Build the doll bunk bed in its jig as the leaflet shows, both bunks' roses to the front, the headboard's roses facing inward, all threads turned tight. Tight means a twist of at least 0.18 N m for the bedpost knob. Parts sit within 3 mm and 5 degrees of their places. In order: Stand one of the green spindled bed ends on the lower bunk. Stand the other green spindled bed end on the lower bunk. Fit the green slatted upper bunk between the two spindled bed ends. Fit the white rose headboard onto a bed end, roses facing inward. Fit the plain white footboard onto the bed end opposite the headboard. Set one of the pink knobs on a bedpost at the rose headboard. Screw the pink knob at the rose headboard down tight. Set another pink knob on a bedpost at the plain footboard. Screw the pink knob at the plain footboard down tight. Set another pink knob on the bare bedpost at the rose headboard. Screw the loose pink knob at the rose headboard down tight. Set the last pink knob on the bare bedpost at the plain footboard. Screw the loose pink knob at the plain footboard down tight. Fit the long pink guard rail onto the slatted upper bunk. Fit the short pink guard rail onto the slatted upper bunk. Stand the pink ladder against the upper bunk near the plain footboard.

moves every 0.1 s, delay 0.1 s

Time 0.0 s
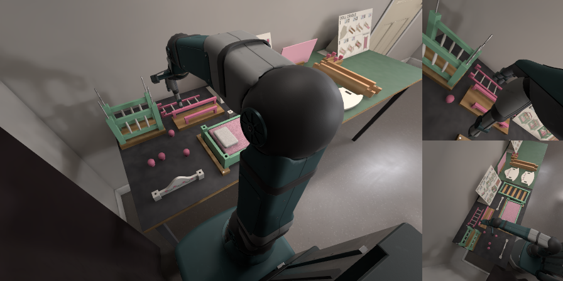C550 R468597389500600500456500590096t515488623i521606624m504606625e522529287

hold
R500499500
R500495500e500495500
R500490500e500490500
R500485500e500485500
R500482500e500482500
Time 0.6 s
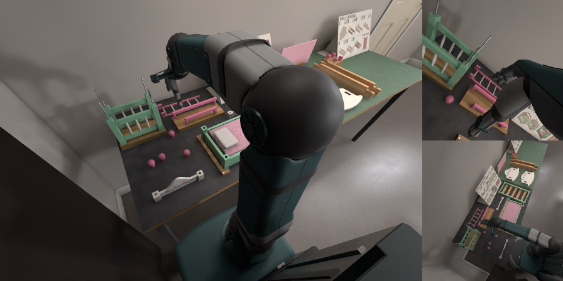C550 R468596389500600500456500590096t515488623i521606624m504606625e522529287

R500478500e500479500
R500473500e500478499
R500474500e500478499
R500478500e500479500
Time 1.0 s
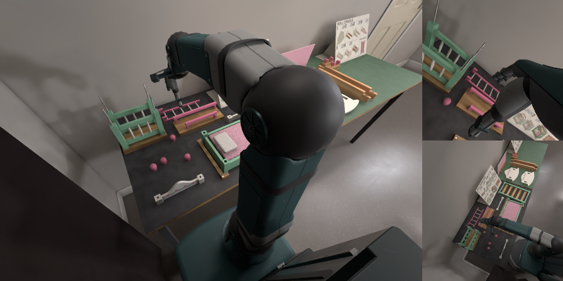C550 R468595389500600500456500590096t515488623i521606624m504606625e522529286

R500480500e500479500
R500479500e500479500
R500478500e500479500
R500479500e500479500
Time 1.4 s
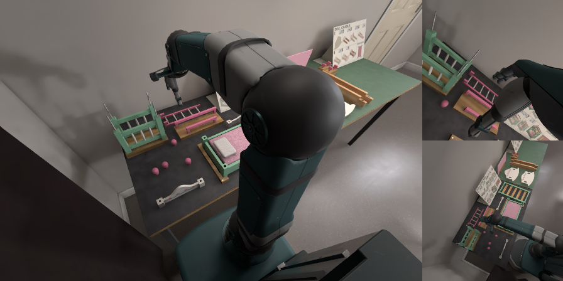C550 R468595389500600500456500590096t515488623i521606624m504606625e522529286

R500479500e500479500
R500479500e500479500
R500480500e500479500
R500479500e500479500
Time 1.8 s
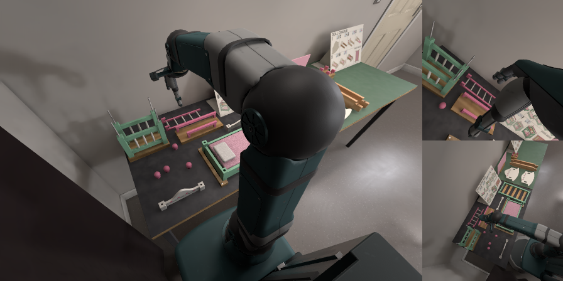C550 R468595389500600500456500590096t515488623i521606624m504606625e522529286

R500479500e500479500
R500480500e500479500
R500479500e500479500
R501480500e500479500
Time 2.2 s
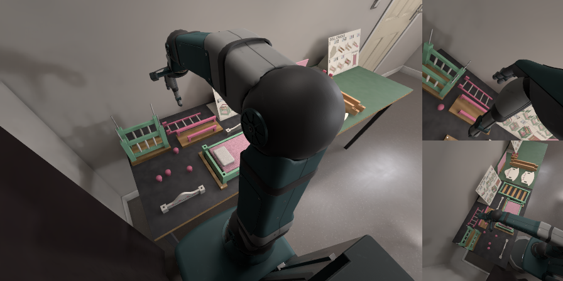C550 R468595389500600500456500590096t515488623i521606624m504606625e522529286

R501479500e500479500
R500479500e500478500
R500478500e500478500
R500478500e500478500
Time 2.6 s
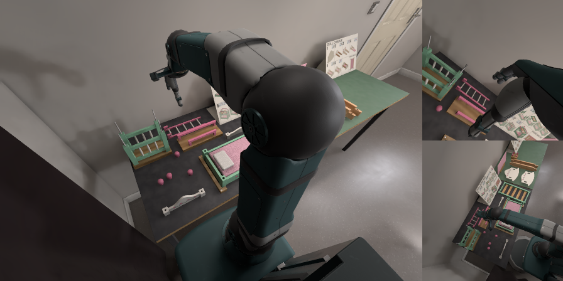C550 R468595389500600500456500590096t515488623i521606624m504606625e522529286

R500479500e500478500
R500478500e500478500
R500479500e500479500
R500480500e500479500
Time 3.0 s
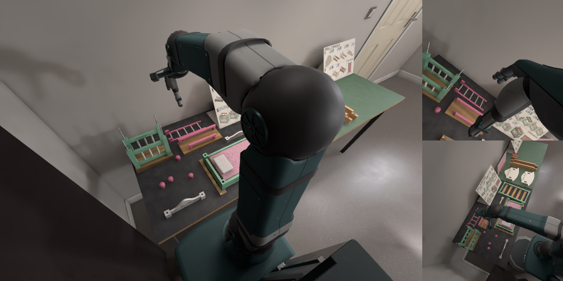C550 R468595389500600500456500590096t515488623i521606624m504606625e522529286

R500483500e500479501
R500487500e500482501
R500492500e500489501
hold
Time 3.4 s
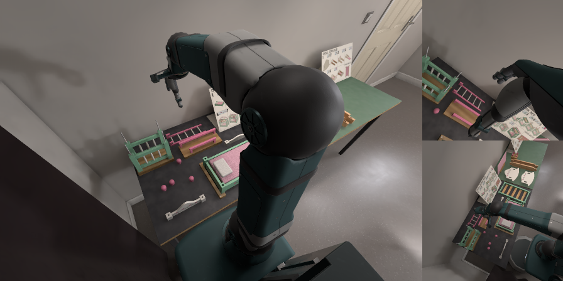C550 R468596389500600500456500590096t515488623i521606624m504606625e522529287

hold
hold
Rm500497500
Ri498500500m500480498
Ri496500500m500453483
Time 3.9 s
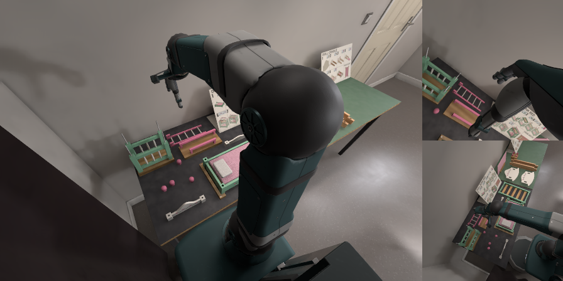C550 R468597389500600500456500590096t515488623i521606624m504606625e522529287

Ri495500500m502445459
Rm502463455
Ri498500500m502486469
hold
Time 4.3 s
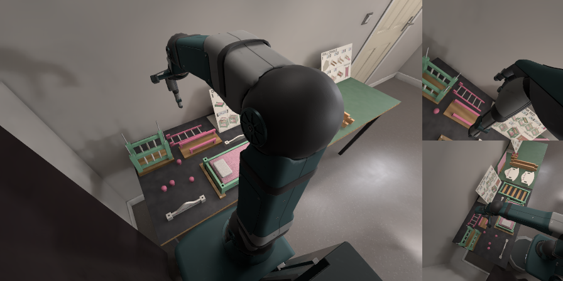C550 R468596389500600500456500590073t515488623i516604624m506546587e522529287

hold
R491509499501494497500t500502501i500498501m500500499
R481519498503486494500t500512501i500489501
R471530498504479491500i500489501
